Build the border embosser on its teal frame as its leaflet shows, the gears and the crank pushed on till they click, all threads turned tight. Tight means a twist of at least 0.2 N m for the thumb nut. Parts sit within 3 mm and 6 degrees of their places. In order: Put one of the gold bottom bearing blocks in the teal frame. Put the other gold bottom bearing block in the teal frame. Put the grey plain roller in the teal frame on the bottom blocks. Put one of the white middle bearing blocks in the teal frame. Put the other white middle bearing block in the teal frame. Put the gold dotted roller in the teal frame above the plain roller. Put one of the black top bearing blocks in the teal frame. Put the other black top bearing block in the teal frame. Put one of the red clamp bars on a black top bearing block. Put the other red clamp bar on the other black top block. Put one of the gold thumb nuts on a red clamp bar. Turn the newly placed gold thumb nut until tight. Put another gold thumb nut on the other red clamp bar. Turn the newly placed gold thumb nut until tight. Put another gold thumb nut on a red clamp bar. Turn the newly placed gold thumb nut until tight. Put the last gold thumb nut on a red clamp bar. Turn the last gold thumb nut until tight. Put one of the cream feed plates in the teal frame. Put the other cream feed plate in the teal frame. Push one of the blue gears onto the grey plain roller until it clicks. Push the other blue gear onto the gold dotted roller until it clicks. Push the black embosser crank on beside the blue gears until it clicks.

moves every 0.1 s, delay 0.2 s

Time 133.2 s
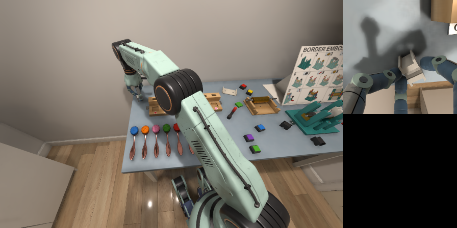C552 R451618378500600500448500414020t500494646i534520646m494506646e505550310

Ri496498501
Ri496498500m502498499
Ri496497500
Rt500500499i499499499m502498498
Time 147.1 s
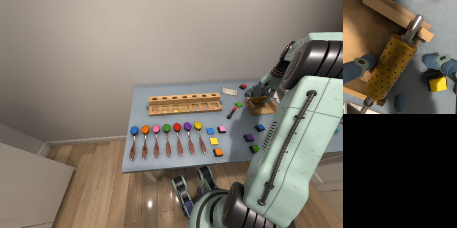C552 R629619373501600500492500600072t500456647i538522646m461522647e579532306

Rt500500499i496498500m504497500
Ri496498500m505497500
Ri496498500m505498500
Ri496498500m505498500
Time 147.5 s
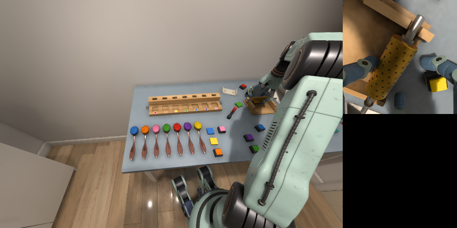C552 R629619373501600500492500600065t500457647i534519646m466519647e579532306

Ri496498500m505497500
Ri496498500m505497500
Ri496498500m505497500
Ri496497500m505497500
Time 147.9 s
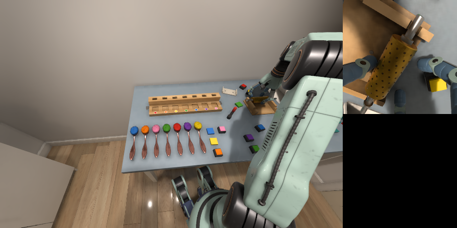C552 R629619373501600500492500600058t500456646i529517646m471517647e579532306

Ri496497500m505497500
Ri496497500m505497500
Ri496498500m505497500
Ri496498500m505497500
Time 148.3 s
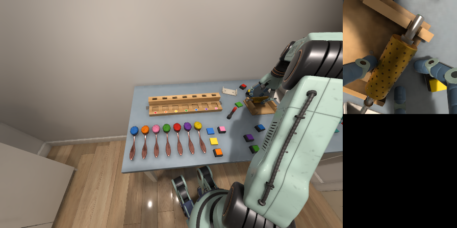C552 R629619373501600500492500600051t500456646i525514646m476514647e579532306

Ri496498500m505497500
Ri496498500m505497500
Ri496498500m505497500
Ri496498500m505497499
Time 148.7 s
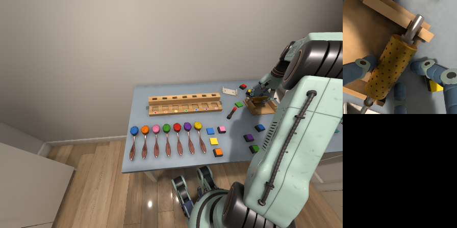C552 R629619373501600500492500600043t500456646i521512646m482510647e579532306

Ri496498500m505497499
Ri496498500m505497500
Ri496497500
Ri496497500m504498500
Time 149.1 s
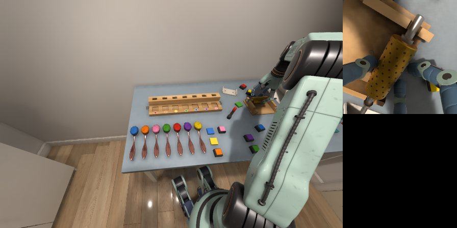C552 R629619373501600500492500600034t500456646i516509647m488507646e579532306

Ri496497500m505497500
Ri495498500m505497500
Ri495498500m505497500
Ri495498500m504497499
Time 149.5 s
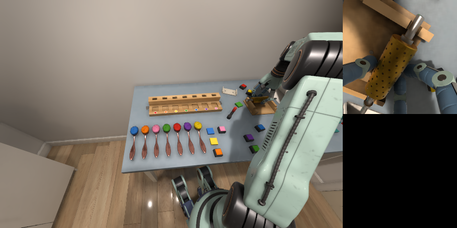C552 R629619373501600500492500600029t500456646i512507647m492505647e579532306

Rt500500501i495497500
Ri495497500
Rt500503499i496497497m506496496
Rt500509498i490494493m512492492
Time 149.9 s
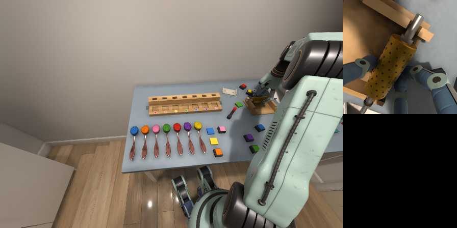C552 R629618373501600500492500600024t500455647i507504648m494504648e579532306

Rt500514497i485491489m518489488
Rt500514497i484491488m518489487
Rt500514497i484491489m518489488
Rt500514497
hold
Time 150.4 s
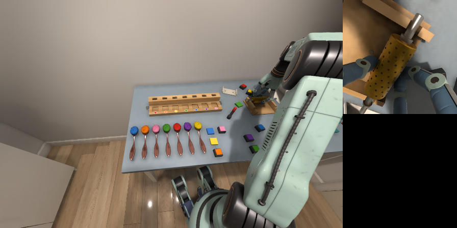C552 R629619373501600500492500600021t500457646i506503646m495503647e579532306

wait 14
R500497500
R500495500
R500492499
R500489499
R500487500
R500487500
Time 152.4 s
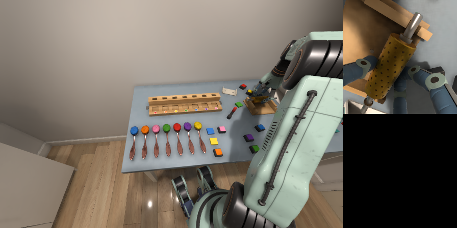C552 R629616373501600500492500600021t500457646i507503646m496503647e579531305

R500491500
hold
hold
hold
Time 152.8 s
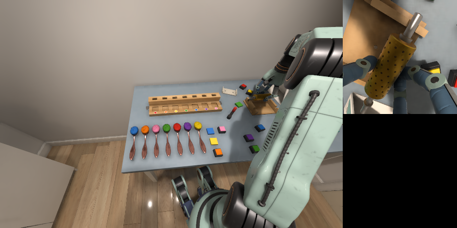C552 R629612373501600500492500600021t500457646i507503646m496503647e578530304

R499490500
R499479500
R500470500
R500464500
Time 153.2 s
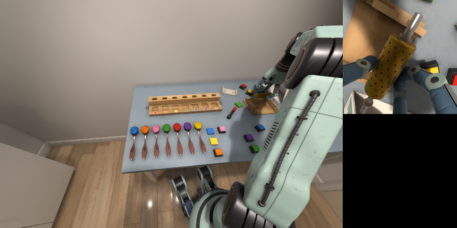C552 R629608373501600500492500600021t500457646i507503646m496503647e578529304

R501455499
R503450497
R513454491
R524464485
